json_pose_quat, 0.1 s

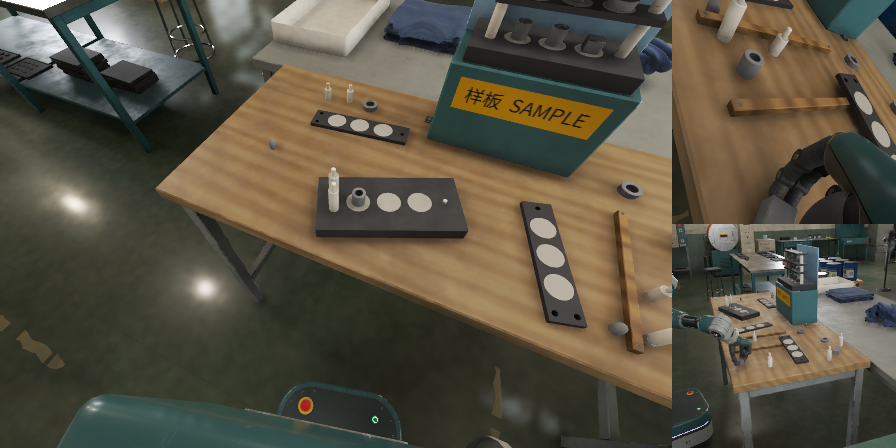R 217 -710 21, -1 1 -100, 89 45 -1, 26, tips 15 25 124, 24 66 125, 6 66 125, -10 40 66, -22 39 59. Base. Camera 120 5 505, 54 10 -83, 17 -99 0
{"arm": {"position": [0.217, -0.710, 0.021], "rotation": [0.008, -0.526, -0.850, -0.001], "gripper": 0.026, "thumb": [0.015, 0.025, 0.124], "index": [0.024, 0.066, 0.125], "middle": [0.006, 0.066, 0.125], "ring": [-0.010, 0.040, 0.066], "little": [-0.022, 0.039, 0.059]}, "base": [0.000, 0.000, 0.000]}

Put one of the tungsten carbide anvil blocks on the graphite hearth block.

{"arm": {"gripper": 0.011, "thumb": [0.016, 0.034, 0.122], "index": [0.024, 0.064, 0.125], "middle": [0.006, 0.063, 0.124], "ring": [-0.010, 0.040, 0.065], "little": [-0.021, 0.039, 0.058]}}
